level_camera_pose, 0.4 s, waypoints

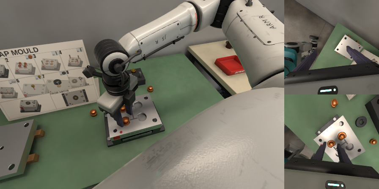R -65 410 227, 0 100 0, 50 0 86, 47. L -442 255 -15, 0 100 0, -83 0 57, 128. Base. Head -34 50. Camera 526, 0 77 64, 100 0 0
R484603307500600500550500586047 L390564246500600500417500557128 B500500500 E500500

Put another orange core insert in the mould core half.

R491599322500600500550500587047 B499500500 E501500
